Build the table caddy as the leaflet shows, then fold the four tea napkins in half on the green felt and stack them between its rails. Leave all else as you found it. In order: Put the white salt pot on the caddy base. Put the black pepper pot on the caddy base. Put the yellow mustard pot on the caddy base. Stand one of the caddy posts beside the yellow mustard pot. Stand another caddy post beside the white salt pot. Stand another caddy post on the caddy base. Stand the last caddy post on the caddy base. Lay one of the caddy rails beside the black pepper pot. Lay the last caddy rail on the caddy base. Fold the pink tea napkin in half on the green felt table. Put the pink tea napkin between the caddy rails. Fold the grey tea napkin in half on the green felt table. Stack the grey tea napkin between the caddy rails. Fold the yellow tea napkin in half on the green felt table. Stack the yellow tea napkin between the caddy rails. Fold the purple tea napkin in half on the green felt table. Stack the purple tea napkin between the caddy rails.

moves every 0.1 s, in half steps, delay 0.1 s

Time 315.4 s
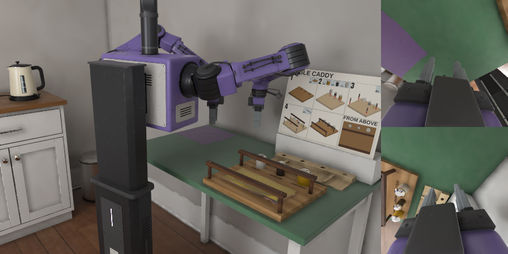C517 R576606604500600500521500598048e586523524 L527606615500600500478500402048e459509638

R453532565500528500500 L468532610500526500500e449538555
R449532567500528500500 L468534614502526500500e449544553
R450532569500528500500 L468534614502528500500
R448534569502528500500e472514578 L468534612502528500500
R448534571502528500500e468520578 L470534612500528500500
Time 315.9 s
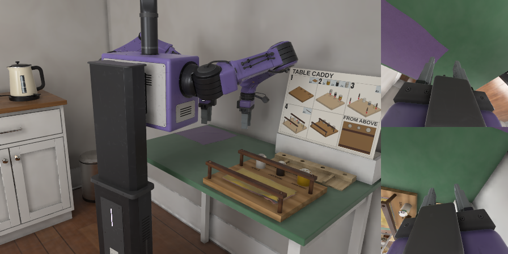C517 R566613618500600499541501591048e581523542 L520613639500600500459500409048e448518650

R446534571502528500500 L470534612500528500500
R444534571502528500500 L470534614500528500500
R444534571502528500500 L470534614502528500500
R442534573502528500500 L472534614502528500500
R442534573500530500500e444536573 L474534612502530500500e481552515
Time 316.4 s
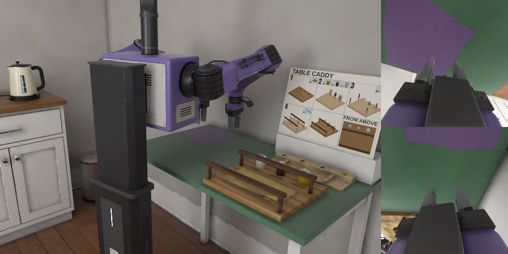C517 R554620634500600500560500580048e573527559 L514620663500600499441500420048e439527656

R446536573500530500500 L476536607502530500500
R450536569502530500500 L477538601502528500500
R455538562502524500500 L481538589502524500500
R463540554502518500500 L484540575500518500500
R474544543 L489542559
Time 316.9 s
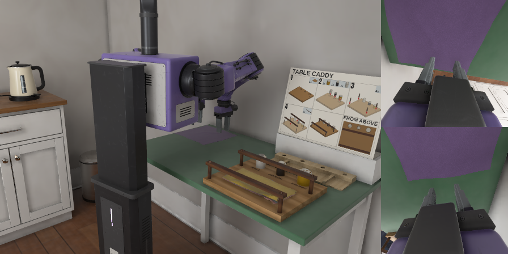C517 R542628649500600499575501566048e559536574 L508629686500600500425500434048e437538659

R484544537 L494542544
R491540528 L498540532
R497536522 L499534522
R499528514 L499526514
R501520510 L499520510
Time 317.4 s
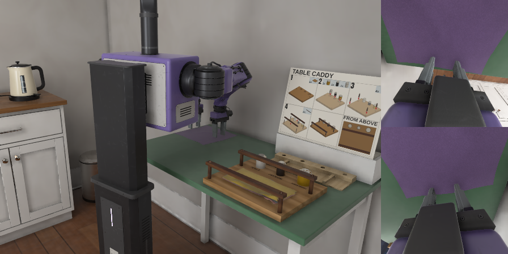C517 R539637656500600499577501564048e549546580 L507637694500600499423499436048e440546658

hold
R500504502
R500502500
hold
hold
hold
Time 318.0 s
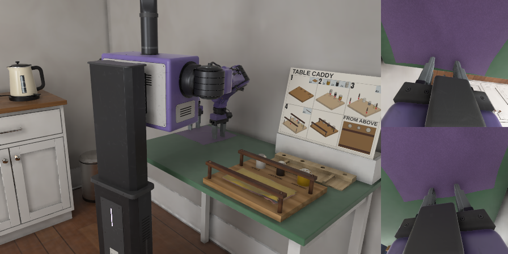C517 R539639657500600500577500564048e547549581 L507639695500600500423500436048e441548657

L500502500
R500502500 L500504500
R500506500 L500506500
R500508500 L500508500
R500508500 L500508500
R500506500 L500508500
R500504500500500500495 L500506500502500500495
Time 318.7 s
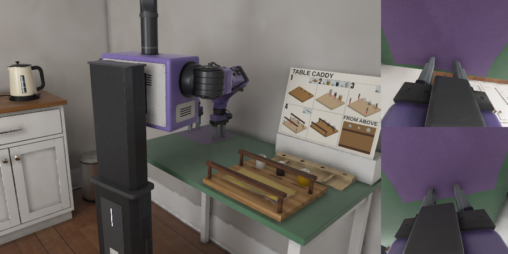C517 R539640657500600500577500564048e547550581 L507641695500600499423500436048e442549657

hold
hold
L498504500500500500496
hold
R500502500 L500506500
